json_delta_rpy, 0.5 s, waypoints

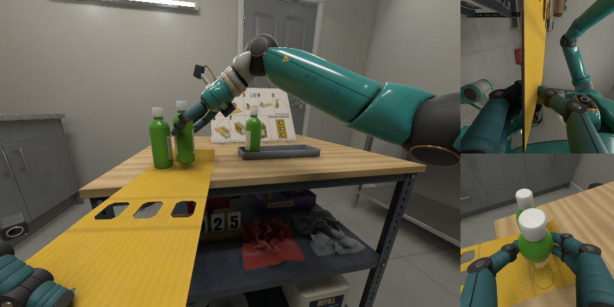R 575 98 881, 19 75 -63, 97 -25 0, 40, tips 0 -31 145, 12 25 147, -12 27 147. L 269 129 780, -3 -99 -15, -1 -14 99, 0, tips 0 7 145, 12 -7 146, -12 -7 146. Base. Head -2 15. Camera 184 -3 921, 97 -3 -26, -4 -100 0

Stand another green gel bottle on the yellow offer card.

{"right": {"position": {"x": -0.6, "y": 9.4, "z": -14.7}, "grip": 0.20, "thumb": {"thumb_x": 0.0, "thumb_y": 16.4, "thumb_z": -4.7}, "index": {"index_x": 0.0, "index_y": -12.6, "index_z": -3.2}, "middle": {"middle_x": 0.0, "middle_y": -14.8, "middle_z": -4.2}}, "left": {"position": {"x": -0.1, "y": 0.0, "z": -0.2}, "thumb": {"thumb_x": 0.0, "thumb_y": -16.3, "thumb_z": -8.3}, "index": {"index_x": 0.0, "index_y": 16.9, "index_z": -9.0}, "middle": {"middle_x": 0.0, "middle_y": 17.8, "middle_z": -9.8}}, "base": {"forward": 0.0, "left": 0.2, "turn_left": 0.0}, "head": {"pan": -0.1, "tilt": 0.0}}
